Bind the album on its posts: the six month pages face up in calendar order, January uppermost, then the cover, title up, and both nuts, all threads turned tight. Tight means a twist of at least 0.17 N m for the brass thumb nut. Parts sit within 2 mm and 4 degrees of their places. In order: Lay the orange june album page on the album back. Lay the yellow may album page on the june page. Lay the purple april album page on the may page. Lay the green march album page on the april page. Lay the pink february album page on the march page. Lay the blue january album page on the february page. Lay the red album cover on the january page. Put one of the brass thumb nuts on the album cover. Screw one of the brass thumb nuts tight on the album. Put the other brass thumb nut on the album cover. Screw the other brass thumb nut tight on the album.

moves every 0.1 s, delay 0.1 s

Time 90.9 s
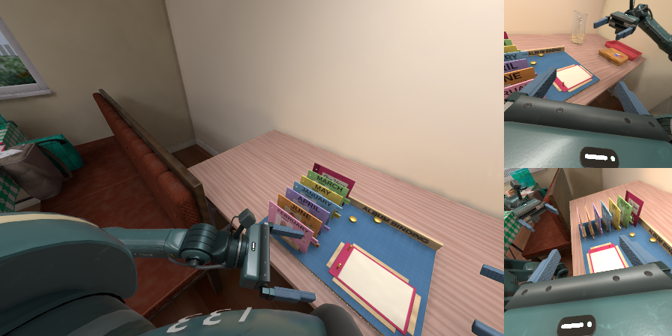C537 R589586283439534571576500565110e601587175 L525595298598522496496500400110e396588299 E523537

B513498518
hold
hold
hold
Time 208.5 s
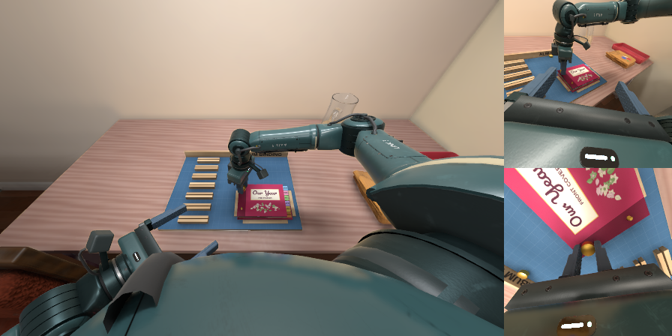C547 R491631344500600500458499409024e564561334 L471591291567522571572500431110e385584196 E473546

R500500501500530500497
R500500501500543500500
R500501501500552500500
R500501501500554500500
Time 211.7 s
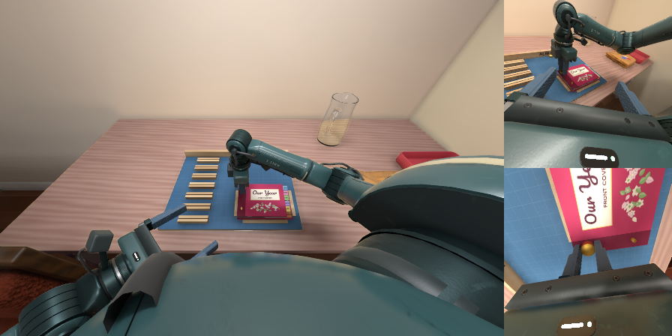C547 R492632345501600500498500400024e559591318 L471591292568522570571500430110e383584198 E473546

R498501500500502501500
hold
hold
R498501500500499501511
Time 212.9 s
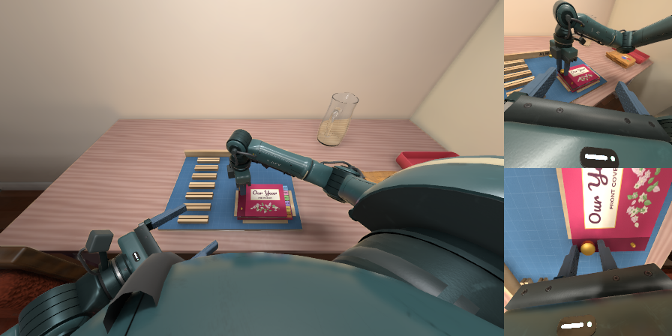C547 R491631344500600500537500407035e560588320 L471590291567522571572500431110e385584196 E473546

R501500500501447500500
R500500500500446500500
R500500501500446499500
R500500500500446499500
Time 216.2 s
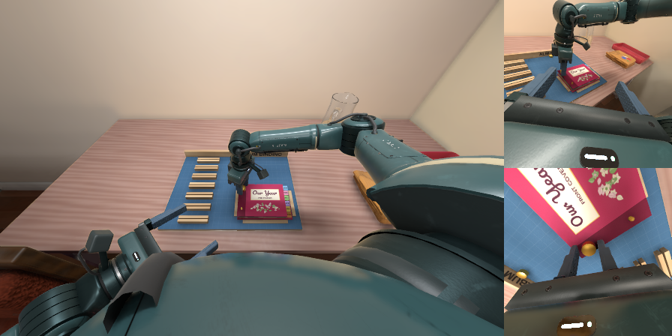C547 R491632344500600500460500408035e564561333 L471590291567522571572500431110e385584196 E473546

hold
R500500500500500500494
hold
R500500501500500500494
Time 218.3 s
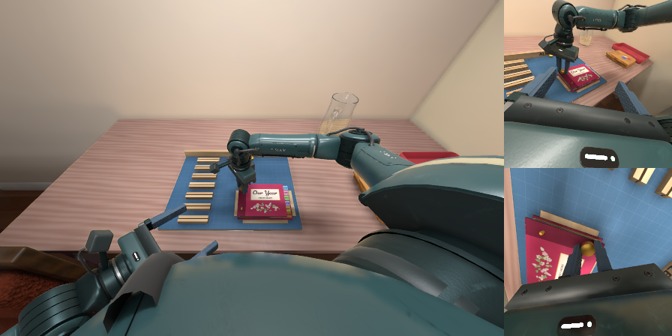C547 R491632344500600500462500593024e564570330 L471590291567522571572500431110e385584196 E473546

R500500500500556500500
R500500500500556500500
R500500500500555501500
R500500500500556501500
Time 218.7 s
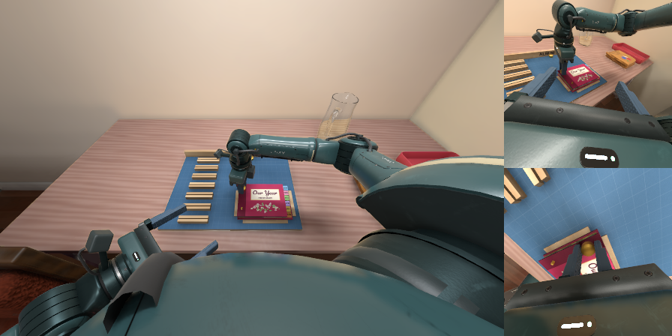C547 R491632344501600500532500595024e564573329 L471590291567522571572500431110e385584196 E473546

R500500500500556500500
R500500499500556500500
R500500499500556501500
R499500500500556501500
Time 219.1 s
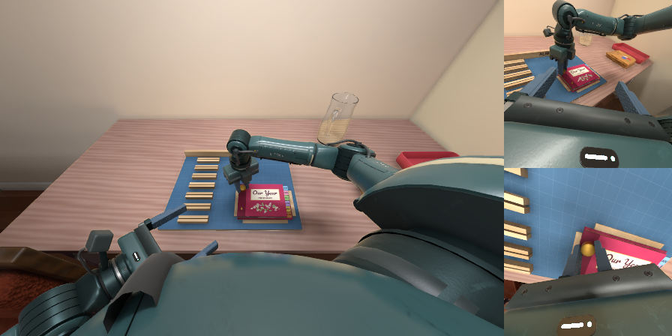C547 R491632344500600500591500542024e564577327 L471590291567522571572500431110e385584196 E473546

R499500500499556501500
R499501500499556501500
R499500500500556501500
R499500500500556501500
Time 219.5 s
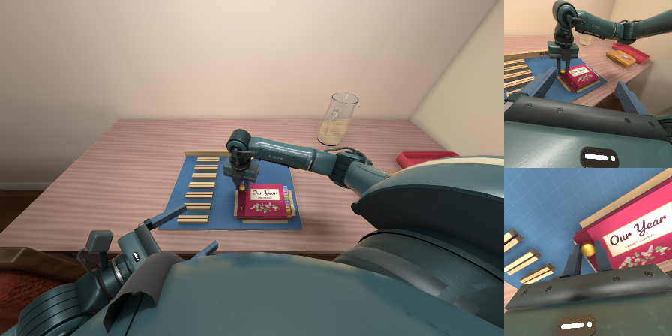C547 R491632344500600500588499453024e562583323 L471590291567522571572500431110e385584196 E473546

R499500500500556501500
R499500500500550501500
R499500500500539501500e495512491
R498500500500525501500
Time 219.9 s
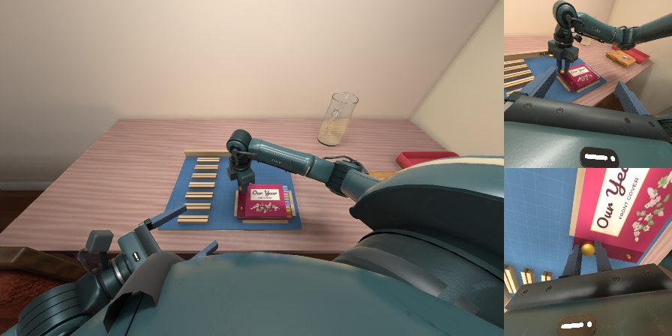C547 R491632344500600500533500405024e561588320 L471590291567522571572500431110e385584196 E473546

R498500500500511501500
hold
hold
R499500500500499500511
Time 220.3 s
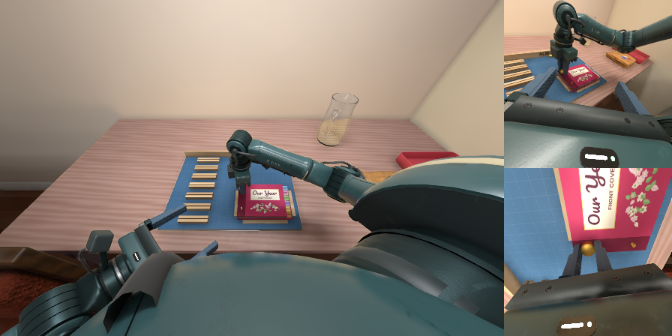C547 R491632344500600500517500401024e560589319 L471591291567522571572500431110e384584196 E473546

hold
hold
hold
R500500500500498501500
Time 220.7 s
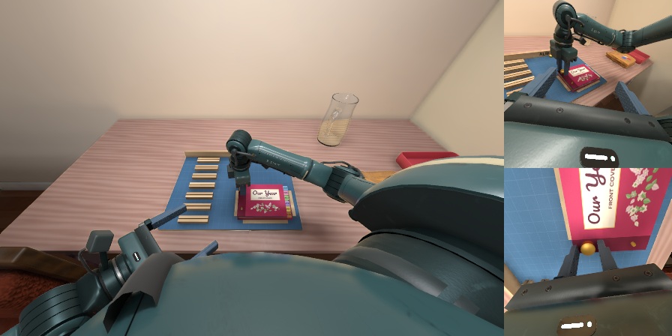C547 R491632344500600500517500402035e560589319 L471591291567522571572500431110e385584196 E473546

R500500500500489500500
R500500500500477500500
R500500500501462500500
R500500500501450500500
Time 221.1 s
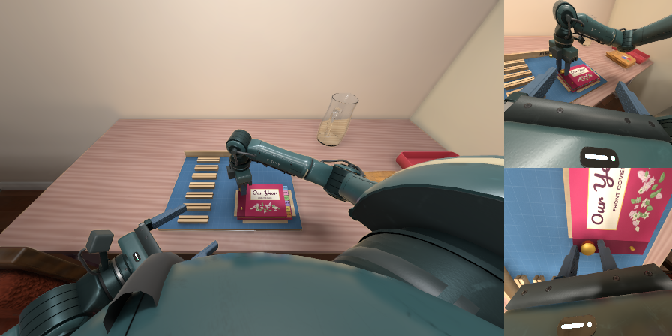C547 R491632344500600500533500406035e560588320 L471591291567522571572500431110e385584196 E473546

R500500500500445500500
R500500501500444500500
R500500500500444500500
R500500500500444500500
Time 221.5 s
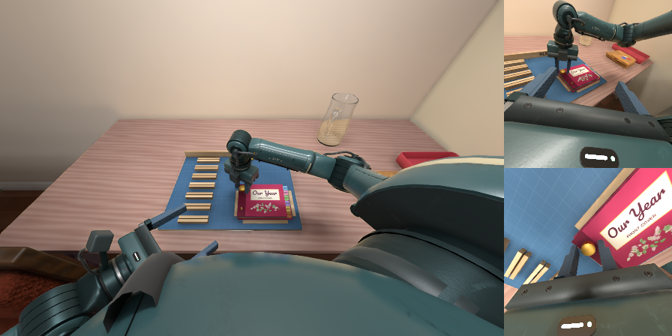C547 R491632344500600500589500455035e562583324 L471591291567522571572500431110e385584196 E473546

R500500500500445500500
R501500500501444500500
R500500500501444500500
R500500500500444499500
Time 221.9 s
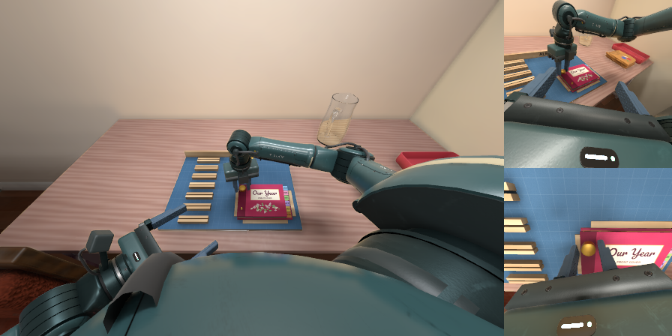C547 R491632344500600500594500534035e564578326 L471591291567522571572500431110e385584196 E473546

R500500500500444499500
R501499501500444500500
R500499500500444500500
R500500500500443500500
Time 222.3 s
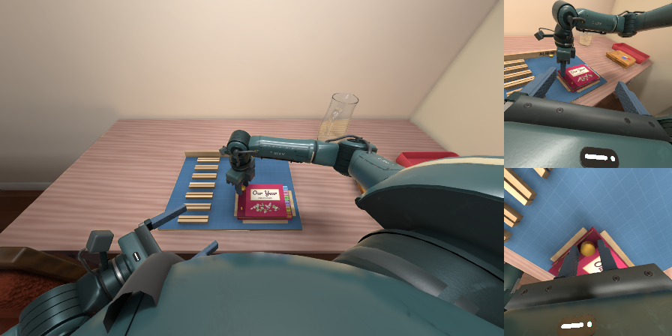C547 R491632344500600500540500592035e564573329 L471591291567522571572500431110e385584196 E473546

R500500500500444500500
R501500500500444500500
R500500500500444500500
R500500500500444500500
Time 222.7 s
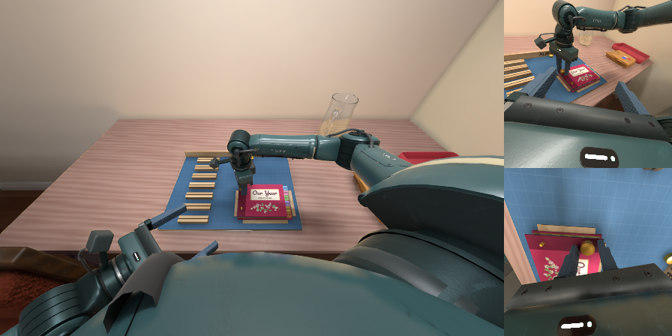C547 R491632344500600500451500587035e564569331 L471591291567522571572500431110e385584196 E473546

R500500500501444500500
R500500500501444500500
R500500500500443499500
R500500500500444499500
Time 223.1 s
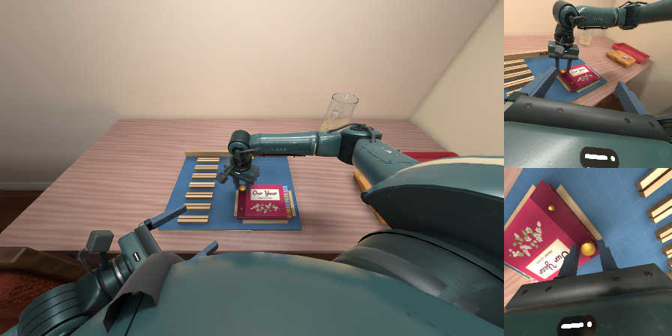C547 R491632344500600500403500524035e564565332 L471591291567522571572500431110e385584196 E473546

R500500500500444500500
R501500500500444500500
R500499500500444500500
R500500500501446499500
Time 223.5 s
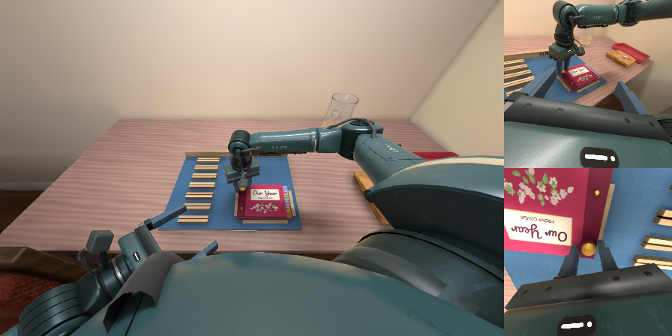C547 R491632344500600500411500454035e564563333 L471591291567522571572500431110e385584196 E473546

R500500500501455499500
R500500500500467500500
R500500500500482500500
hold
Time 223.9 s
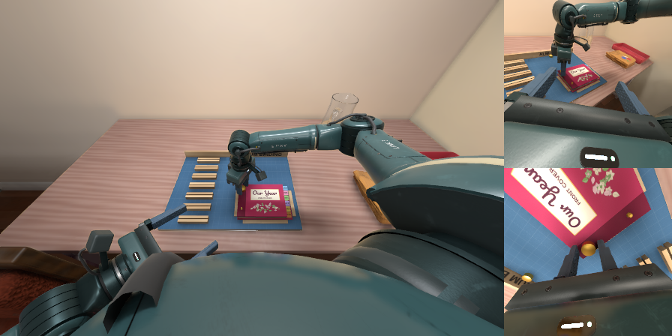C547 R491632344500600500457500410035e564561334 L471591291567522571572500431110e385584196 E473546

R500500500500499500500
R500500500500500500494
hold
R500500500500501500494
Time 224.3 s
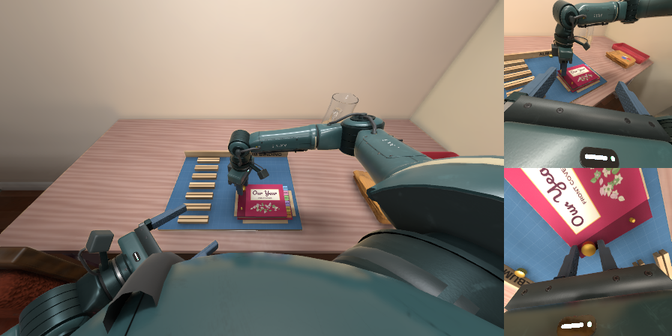C547 R491632344500600500463500407029e564561334 L471591291567522571572500431110e385584196 E473546

R500500500500501500494
R500500500500500500494
hold
R500500501500502500494
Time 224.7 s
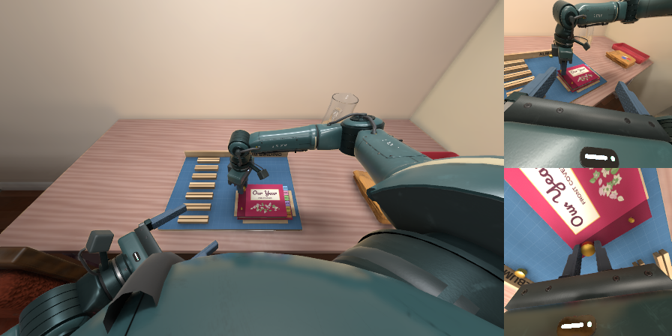C547 R491632344500600500462500407024e564561334 L471591291567522571572500431110e385584196 E473546

R500500501500511500500
R500500501500523500500
R500500501500539500500
R500500501500550500500
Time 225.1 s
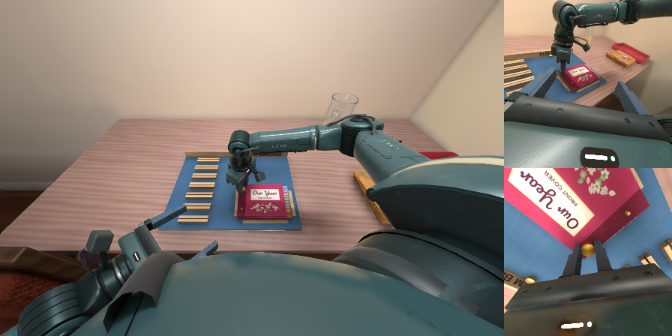C547 R491632344500600500435500424024e564562333 L471591291567522571572500431110e385584196 E473546

R500500501500555501500
R500500501500557501500
R500500501500557501500
R500500501500556501500
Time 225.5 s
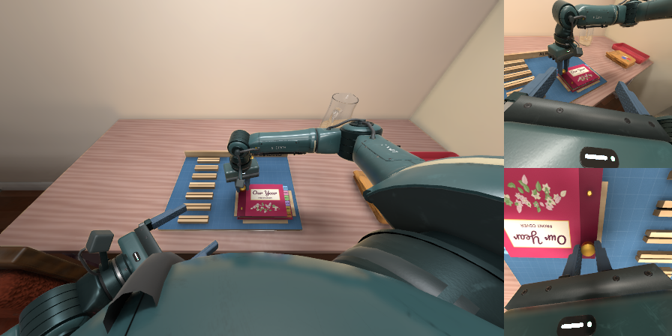C547 R491632344501600500400501494024e564565332 L471591291567522571572500431110e385584196 E473546

R500500501500556501500
R500500501500557501500
R500500501500557501500
R500500501500557501500
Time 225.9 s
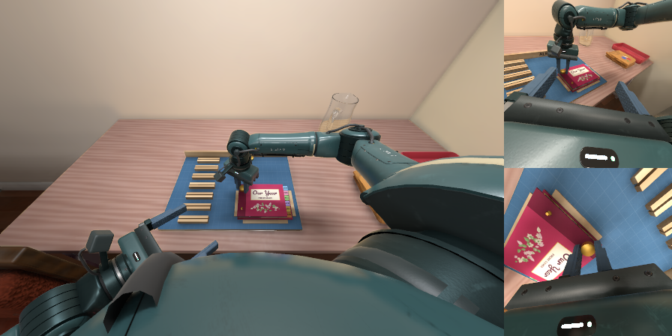C547 R491632344501600500420501561024e564567331 L471591291567522571572500431110e385584196 E473546

R500500501500557501500
R500500501500557501500
R500500501500556500500
R500500500500556500500
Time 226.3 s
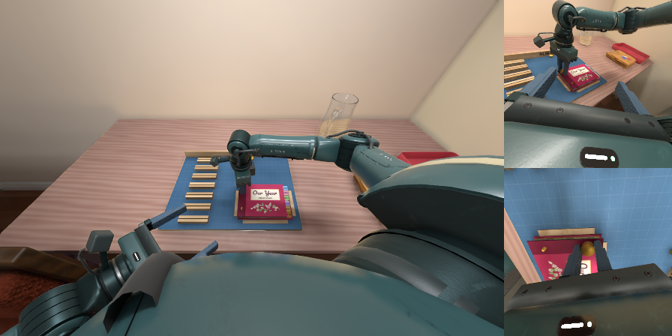C547 R491632344500600500500500600024e564572329 L471591291567522571572500431110e385584196 E473546

R500500500500556500500
R500500500500556500500
R500500500500557500500
R499500500500558501500
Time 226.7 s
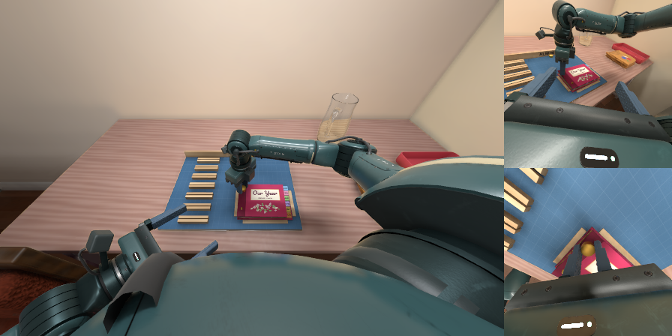C547 R491632344500600500573500569024e564575328 L471591291567522571572500431110e385584196 E473546

R499500499500557501500
R499500499500556500500
R499500499499557500500
R499500499499557501500
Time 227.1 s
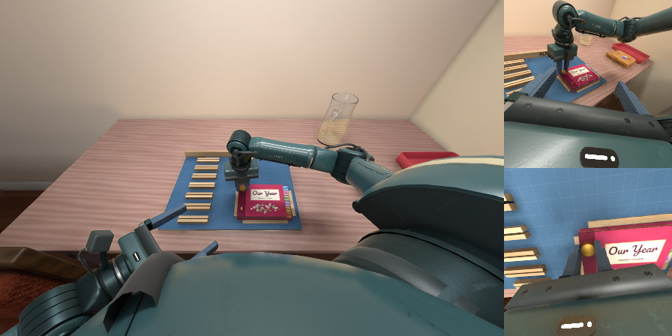C547 R491632344501600500600499505024e563579326 L471591291567522571572500431110e385584196 E473546

R499500499500557501500
R498500499500557501500
R498500500500557500500
R499500500500556500500
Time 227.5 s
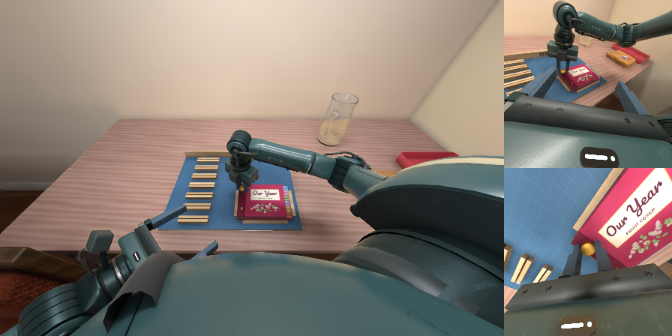C547 R491632344500600500565500424025e562585322 L471591291567522571572500431110e385584196 E473546

R499501500500546501500
R500501501500534501500
R500501500500519500500
hold
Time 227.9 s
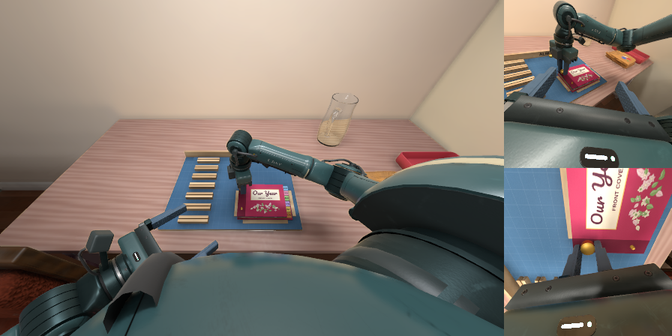C547 R491632344500600500520500402024e561588320 L471591291567522571572500431110e385584196 E473546

hold
hold
R500500500500506500500
R500500500500512500500
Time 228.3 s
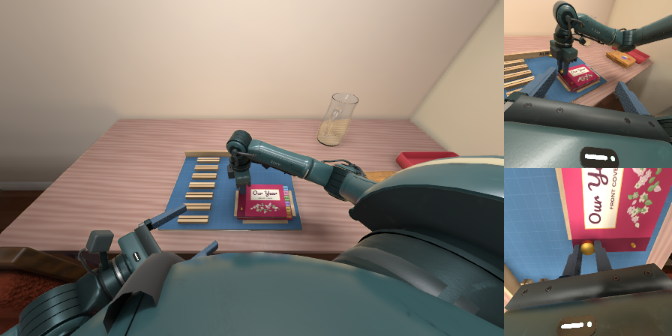C547 R491632344500600500517500401024e560588320 L471591291567522571572500431110e385584196 E473546

R500500500500514500500
R500500500500514500500
R500500500500509500500
hold
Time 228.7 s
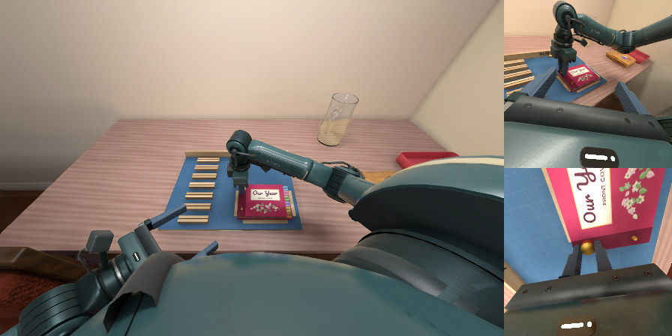C547 R491632344500600500501500400024e560589319 L471591291567522571572500431110e385584196 E473546

hold
R500500500500501500516
hold
hold
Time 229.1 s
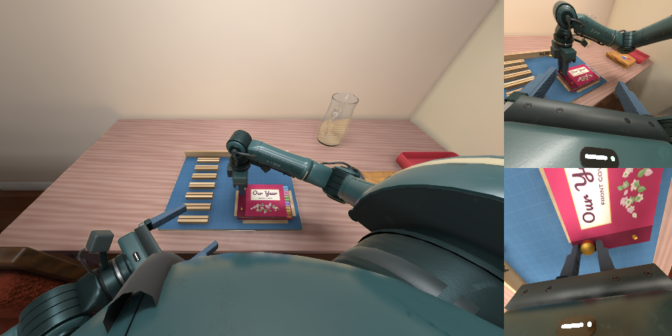C547 R491632344500600500500500400034e560589319 L471591291567522571572500431110e385584196 E473546

hold
R500500500500494500500
R500500500500484500500
R500500500500470500500
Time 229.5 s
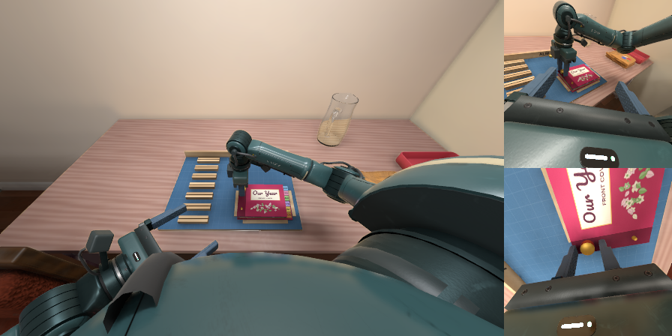C547 R491632344500600500510500400040e560589319 L471591291567522571572500431110e385584196 E473546

R500500500500457500500
R500500500500449500500
R500500500500446500500
R500500500500446500500
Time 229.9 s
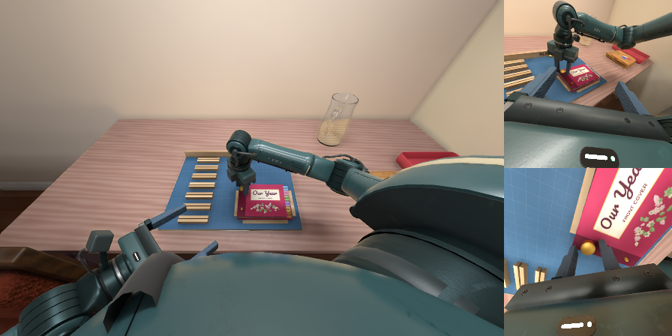C547 R491632344500600500571500430040e562584323 L471591291567522571572500431110e385584196 E473546

R500500500501445500500
R500500500501446500500
R500500500500446500500
R500500500500446499500
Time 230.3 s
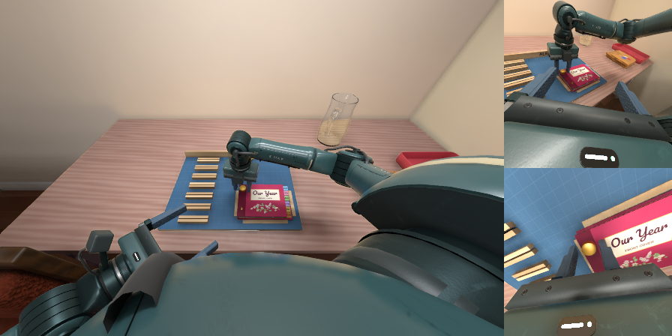C547 R491632344500600500600500502040e563579326 L471591291567522571572500431110e385584196 E473546

R500499501500446500500
R500499501500445500500
R500500500500446500500
R500500500500446500500
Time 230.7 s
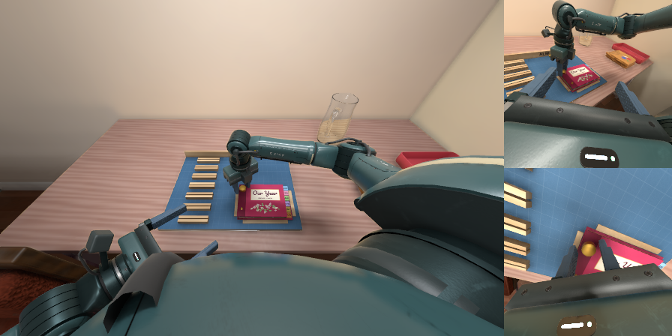C547 R491632344500600500576500566040e564576328 L471591291567522571572500431110e385584196 E473546

R500500500500446500500
R500500500501445500500
R500500500501445500500
R500500500500451499500
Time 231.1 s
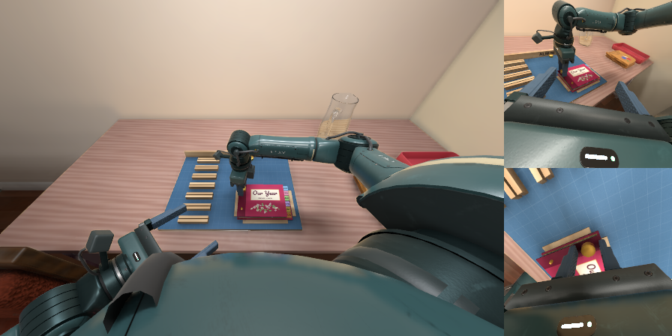C547 R491632344500600500506500600040e564572329 L471591291567522571572500431110e385584196 E473546

R500500500500462500500
R499498500500472500500
R500494500500477500500
R500488502500479500500
